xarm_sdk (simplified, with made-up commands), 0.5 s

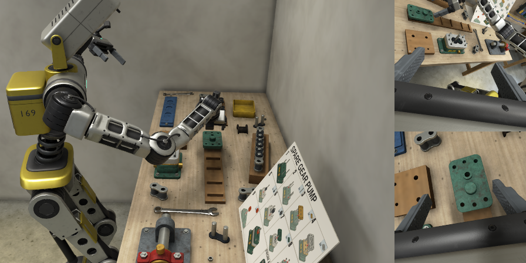R 571 59 117, 18 64 -74, 96 -29 -2, 100. L 220 272 349, 54 -70 -47, -59 -71 37, 110. Base. Camera 168 -1272 826, 23 85 -47, 97 -24 2
right.set_servo_cartesian([571.3, 58.9, 116.6, -178.4, -41.9, 72.4])
right.set_gripper_position(773)
left.set_servo_cartesian([220.1, 271.6, 349.4, 141.8, -52.9, -7.6])
left.set_gripper_position(850)
base.move(0.0, 0.0, 0.0)

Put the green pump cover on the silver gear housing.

right.set_servo_cartesian([594.0, 79.3, 84.5, -180.0, -43.4, 75.3])
left.set_servo_cartesian([220.0, 271.6, 349.5, 141.8, -52.9, -7.6])
